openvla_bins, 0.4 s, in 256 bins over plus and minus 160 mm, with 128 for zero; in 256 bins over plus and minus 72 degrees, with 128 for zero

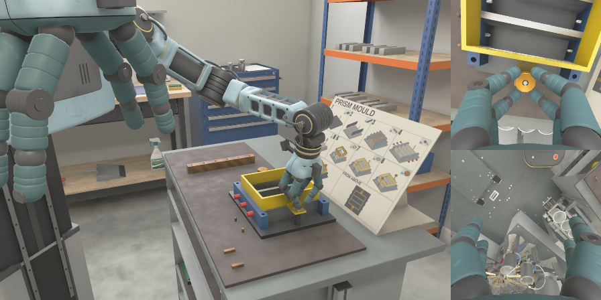R -101 -8 261, 3 93 37, 47 -34 82, 112, tips 19 -66 131, 19 66 131, -19 66 131, -19 -66 131. L 187 120 873, -3 85 53, 88 -23 42, 12, tips 19 14 131, 19 -14 131, -19 -15 131, -19 14 131. Base. Camera 539, -3 -93 -37

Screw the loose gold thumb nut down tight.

128 128 128 128 128 128 255 128 128 128 128 128 128 128 128 128 128 128 128 128 132 129 131 53 81 28 128 128 128 128 128 128 128 128 128 128 128 128 128 128 128
